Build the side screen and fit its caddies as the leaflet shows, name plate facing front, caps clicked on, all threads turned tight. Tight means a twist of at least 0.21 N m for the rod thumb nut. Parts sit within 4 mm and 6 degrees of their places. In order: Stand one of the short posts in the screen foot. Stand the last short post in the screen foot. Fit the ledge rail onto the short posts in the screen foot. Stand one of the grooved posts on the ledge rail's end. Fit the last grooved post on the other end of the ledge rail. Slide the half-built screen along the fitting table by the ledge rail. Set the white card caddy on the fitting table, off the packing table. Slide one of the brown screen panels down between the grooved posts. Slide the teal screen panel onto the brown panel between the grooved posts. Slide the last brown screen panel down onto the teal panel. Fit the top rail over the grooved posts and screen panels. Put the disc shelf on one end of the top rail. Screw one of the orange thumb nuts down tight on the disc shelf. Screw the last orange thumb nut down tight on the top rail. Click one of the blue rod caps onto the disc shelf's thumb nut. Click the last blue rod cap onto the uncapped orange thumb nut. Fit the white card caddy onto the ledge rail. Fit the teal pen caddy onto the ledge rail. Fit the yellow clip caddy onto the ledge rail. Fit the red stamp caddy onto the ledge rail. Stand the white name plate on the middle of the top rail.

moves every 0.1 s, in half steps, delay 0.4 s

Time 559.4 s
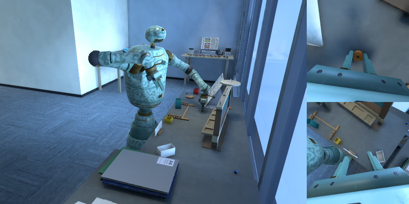C520 R515590560543588522545500411056e420545555 L620681691500600498467499406028e592599752

L510410493501496502500
L516402491501494502500
L517398490501492502500
L519394489500490500500
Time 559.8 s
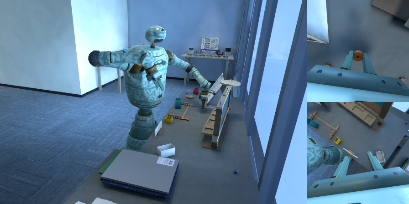C520 R515590560543588522545500411056e420545555 L621670690501600498468499405028e593593755

L519394489500490500500
L519392489501492502500
L521392487501492502500
L521392487501492502500
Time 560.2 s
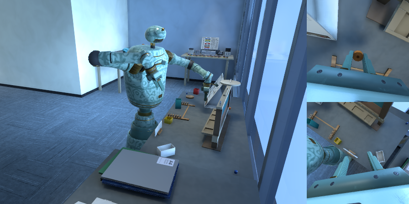C520 R515590560543588522545500411056e420545555 L624652689501600498471499404028e595587756

L519394489500492500500
L521394487502490499500
L522400486502490499500
L527408483500488500500
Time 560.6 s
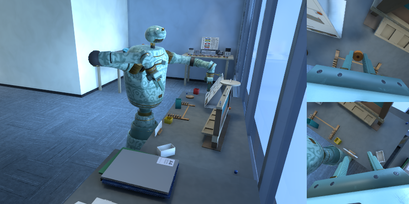C520 R515590560543588522545500411056e420545555 L628626686500600498478499402028e600576753

L538428477501482502500
L550448471501478502500
L564470463502472499500
L573486457500466497500
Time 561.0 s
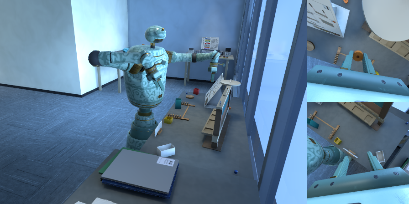C520 R515590560543588522545500411056e420545555 L632604684501600499485499401028e603566747

L576496454500464497500
L576500454500466497500
L568502460500470497500
L555502467500474497500
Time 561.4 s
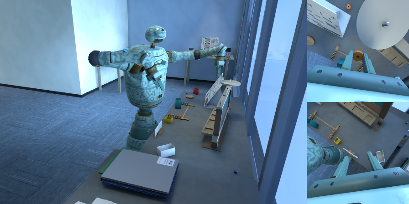C520 R515590560543588522545500411056e420545555 L642595678499600500500500400028e607561738

L539502476500482497500
L525502487500488497500
L512502493
hold
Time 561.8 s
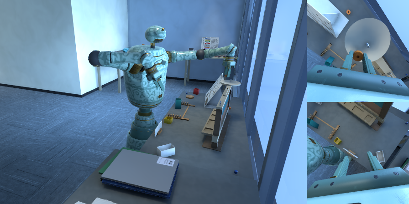C520 R515590560543588522545500411056e420545555 L659594668499600500527500404028e610558715

hold
hold
L500504500
L500506500497502500500
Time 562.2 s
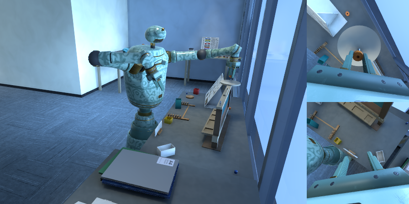C520 R515590560543588522545500411056e420545555 L664594665500600500534500406028e609557710

L499508498
L499506498497500500500
hold
hold
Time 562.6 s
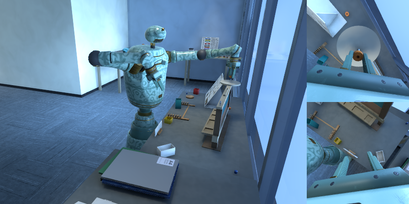C520 R515590560543588522545500411056e420545555 L664595665500600500534500406028e609557710

L500500503
hold
hold
hold
L499500498
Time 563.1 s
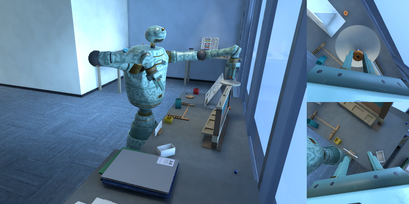C520 R515590560543588522545500411056e420545555 L664596665500600498533498406028e609558711

L499502498
L500506500
L500508500
L498508501
L498506501
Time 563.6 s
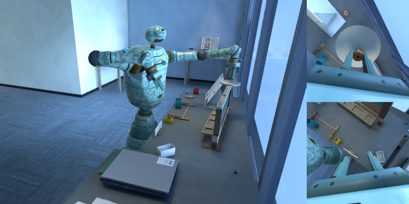C520 R515590560543588522545500411056e420545555 L664596665500600498533498406028e609558711

hold
hold
hold
L500502500
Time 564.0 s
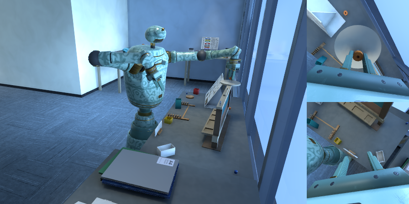C520 R515590560543588522545500411056e420545555 L664598665500600498533498406028e610560711

L500504500
L498510501
L498512501
L498514501
L500514500
L500512500
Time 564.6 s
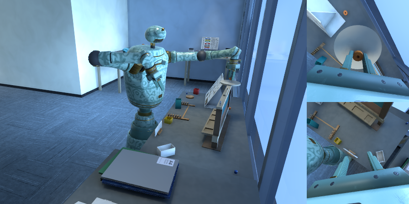C520 R515590560543588522545500411056e420545555 L664599665500600498533498406028e610560711

L500506500
L498502501
hold
hold
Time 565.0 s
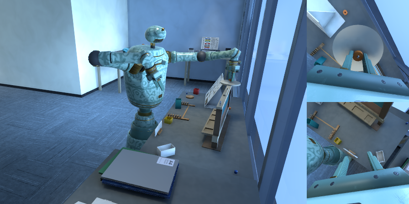C520 R515590560543588522545500411056e420545555 L664602665500600498533498406028e610562712

L498502501500544500500
L498502501500590500500
L498502501500608500500
L498502501500610500500
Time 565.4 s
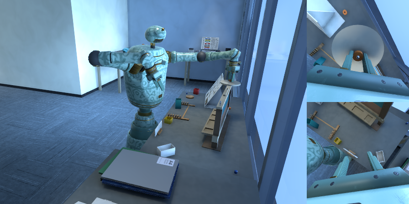C520 R515590560543588522545500411056e420545555 L664603665500600498533498406028e610562712

L499502498500610500500
L499502498500610500500
L499502498500610500500
L497502500500610500500
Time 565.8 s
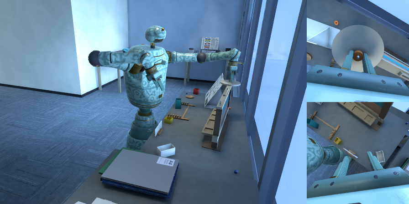C520 R515590560543588522545500411056e420545555 L664603665500600498464498407028e610565712

L497502500500610500500
L497500500500610500500
L497500500499610498500e499524491
L496500498499610498500
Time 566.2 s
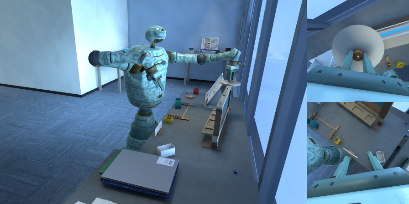C520 R515590560543588522545500411056e420545555 L664603665500600498408499460028e610567710

L496500498500610500500
L496500498500612500500
L496500498500612500500e499506498
L496500498500610500500
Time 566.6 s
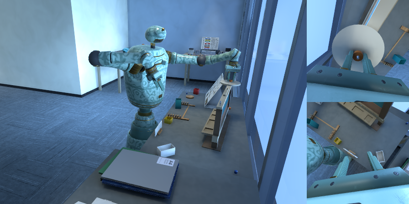C520 R515590560543588522545500411056e420545555 L664603665500600498407501537028e609571708

L496500498498610501500e498502501
L496500498498610501500
L494500499500610500500e501500504
L494500499500610500500
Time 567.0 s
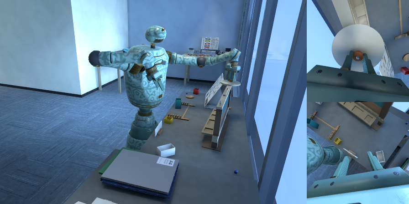C520 R515590560543588522545500411056e420545555 L664603665501600499462502593028e609572707

L496500501500610503500e498498501
L496500501501610502500
L496500501500610500500
L496500501500604500500
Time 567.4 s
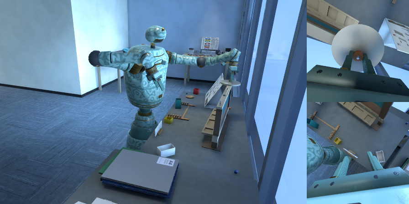C520 R515590560543588522545500411056e420545555 L664603665501600498540501592028e609573707

L496500501501568502500
hold
hold
hold
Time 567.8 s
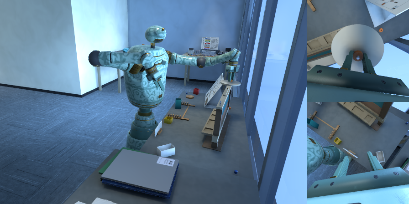C520 R515590560543588522545500411056e420545555 L664603665501600498593500537028e609574706

L496500501500500500510
hold
hold
hold
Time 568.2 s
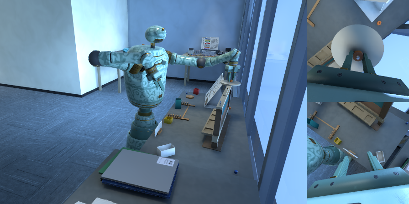C520 R515590560543588522545500411056e420545555 L664603665501600498596499527028e608574705

L500498500500476503500
L500498500498432501500
L500498500500400500500
L500498503500390500500
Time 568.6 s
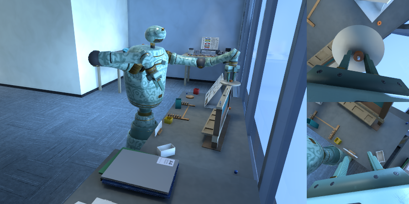C520 R515590560543588522545500411056e420545555 L664603665501600498596499527038e608575706

L498500501500388500500
L498500501500388500500
L500498500500388500500
L500498500500388500500
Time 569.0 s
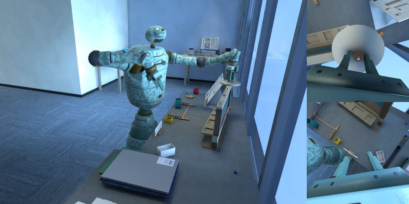C520 R515590560543588522545500411056e420545555 L664603665500600498563501578038e609572707

L500498500500388500500
L498498501500388500500
L500498503500388500500
L498498501500388500500
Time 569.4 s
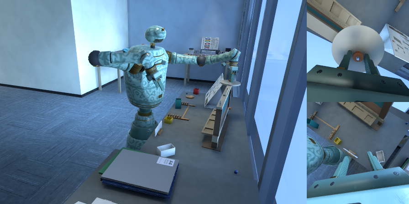C520 R515590560543588522545500411056e420545555 L664603665500600498485502599038e609569709

L500500500500388500500
L500500500500388500500
L498500501500388500500
L498498501500388500500
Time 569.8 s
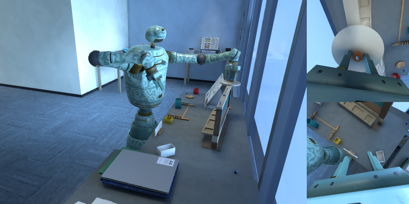C520 R515590560543588522545500411056e420545555 L664603665500600498424501565038e610567710

L498498501500390500500
L500498500500390500500
L500498500499388498500
L498498501500388500500
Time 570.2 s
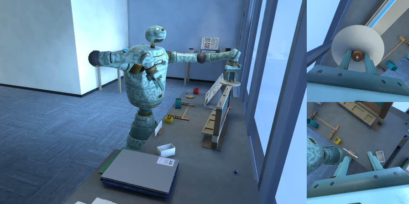C520 R515590560543588522545500411056e420545555 L664603665501600499401500488038e610565711

L498498501498388501500
L500498500498388501500
L501500502500388500500
L498498501500388500500
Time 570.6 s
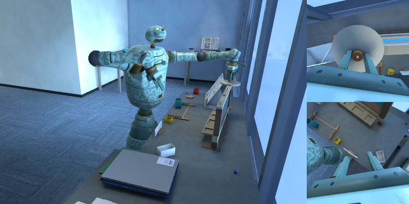C520 R515590560543588522545500411056e420545555 L664603665501600499441500419038e610562712

L498498501500388500500e498478504
L498498501499388498500
L500500500499388498500
L498500501500388500500
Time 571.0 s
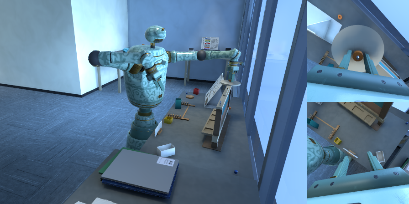C520 R515590560543588522545500411056e420545555 L664603665500600499519499402038e610559712

L500498500500414500500
L500500500500456500500
hold
hold
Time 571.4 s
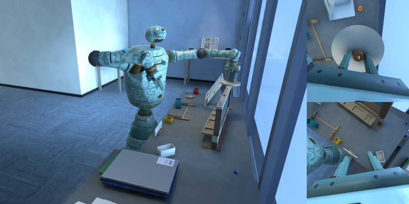C520 R515590560543588522545500411056e420545555 L664603665501600498590499457038e609554713

hold
L498498501500502500462
hold
hold
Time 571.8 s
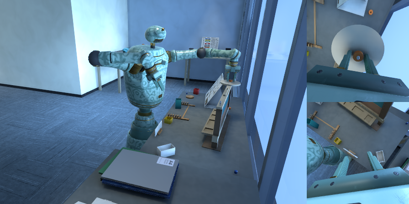C520 R515590560543588522545500411056e420545555 L664603665500600498597499475038e609554713

hold
hold
hold
L498500501500544500500
L498500501500588500500
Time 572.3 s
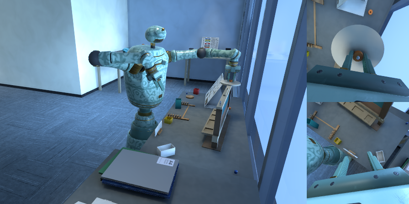C520 R515590560543588522545500411056e420545555 L664603665501600498597499474028e609554713

L498500501500606500500
L498498501500606500500
L498498501500606500500
L498498501500606500500
L498498501500608500500
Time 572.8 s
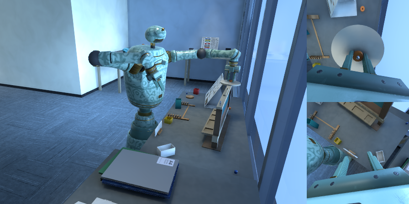C520 R515590560543588522545500411056e420545555 L664603665501600498572498431028e609556713

L498498501500608500500
L498498501500608500500
L498498501500606500500
L497498500500606500500
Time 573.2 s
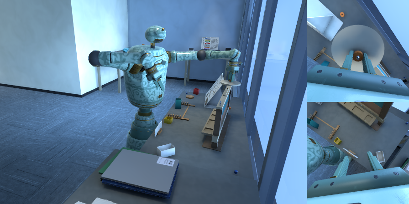C520 R515590560543588522545500411056e420545555 L664603665501600498502498400028e610559713

L497498500500608500500e500506497
L497498500500608500500
L497498500500606500500
L497498500500606500500
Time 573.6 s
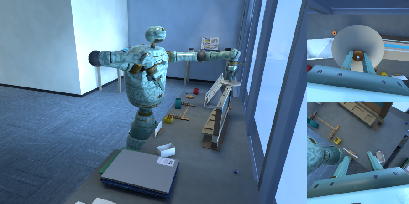C520 R515590560543588522545500411056e420545555 L664603665500600498431499428028e610562713

L497498500500608500500
L497498500500608500500
L497498500500608500500
L497498500500608500500
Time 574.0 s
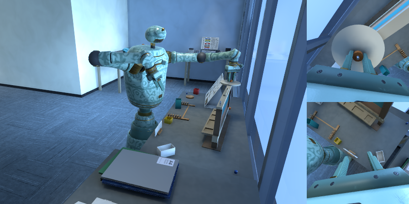C520 R515590560543588522545500411056e420545555 L664603665500600498400500498028e610564712

L497498500500608500500
L497498500500606500500
L497498500500606500500
L496498498500608500500
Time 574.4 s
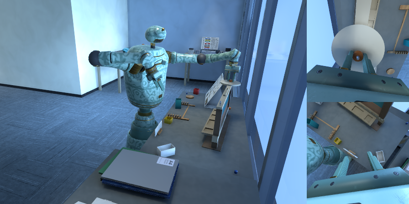C520 R515590560543588522545500411056e420545555 L664603665500600498428501570028e610567710

L497498500500608500500
L497498500500608500500
L496498501500606500500
L496498501500606500500
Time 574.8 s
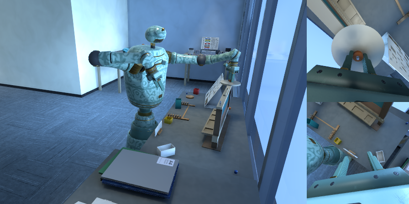C520 R515590560543588522545500411056e420545555 L664603665500600498488502599028e609569709

L496498501500608500500
L497498500500608500500
L497498500500600500500
L497498500500564500500
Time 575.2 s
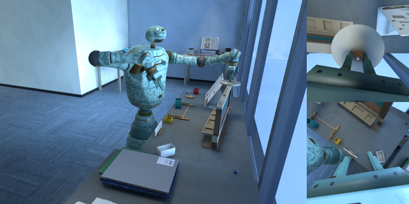C520 R515590560543588522545500411056e420545555 L664603665500600498562501578028e609572707

hold
L497498500500504500500
hold
L496498501500500500510
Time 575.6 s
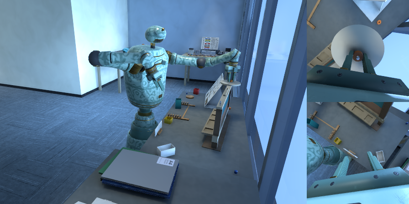C520 R515590560543588522545500411056e420545555 L664603665500600498599500514028e608575705

hold
L498498501
hold
L500498500500492500500
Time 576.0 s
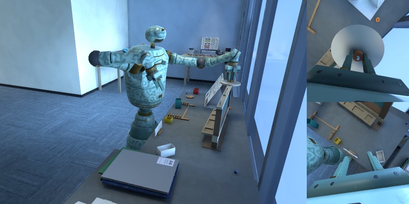C520 R515590560543588522545500411056e420545555 L664603665501600498599500512039e608575705

L498498501500454500500
L498498501500412500500
L500498500500392500500
L500498500500388500500
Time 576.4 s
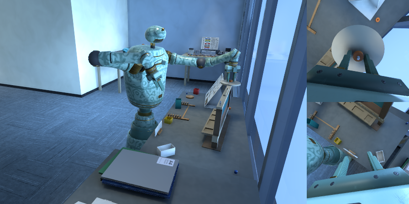C520 R515590560543588522545500411056e420545555 L664603665500600499599500514038e608575705

L498500501500388500500
L500500503499388498500
L500498500499388498500
L500498500500388500500
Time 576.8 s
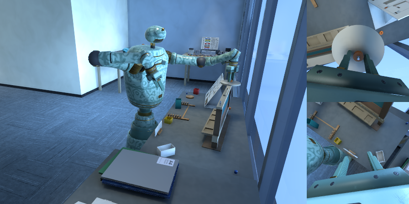C520 R515590560543588522545500411056e420545555 L664603665500600499566501576038e609572707

L500498500500388500500
L498500501500388500500
L498498501500388500500
L498498501498388501500
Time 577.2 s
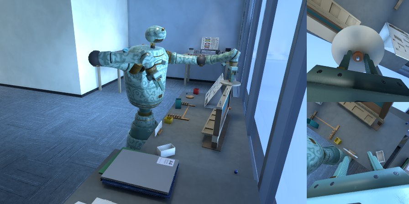C520 R515590560543588522545500411056e420545555 L664603665501600498489502599038e609569709

L498498501500388500500
L500498500500388500500
L500498500500388500500
L498500501500388500500
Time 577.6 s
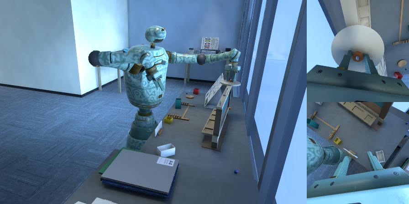C520 R515590560543588522545500411056e420545555 L664603665500600498420501559038e610567711

L498500501500390500500
L500498500500390500500
L500496500500388500500
L498498501500388500500
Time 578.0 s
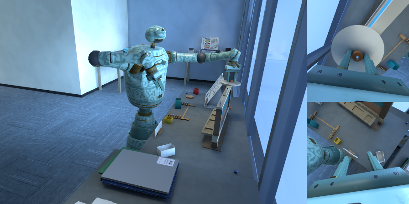C520 R515590560543588522545500411056e420545555 L664603665500600499402500481038e610564712

L498500501499388498500
L498500501499388498500
L500498503498388501500
L500498500498388501500
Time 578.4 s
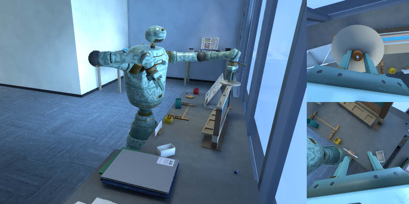C520 R515590560543588522545500411056e420545555 L664603665500600499438499422038e610562712

L500498500500388500500
L500498500500388500500
L498500501500388500500e497478502
L498498501500396500500
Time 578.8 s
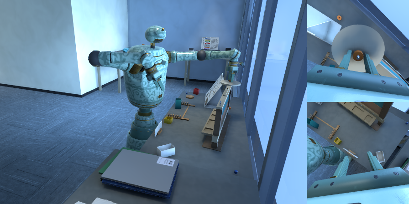C520 R515590560543588522545500411056e420545555 L664603665500600498515498401038e610559713

L498498501500434500500
hold
L500500500
L501500502499500498500
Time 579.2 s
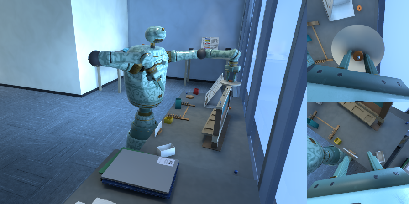C520 R515590560543588522545500411056e420545555 L664603665500600499583499444038e609555713

L500500500500500500462
L498500501500500500500
hold
hold
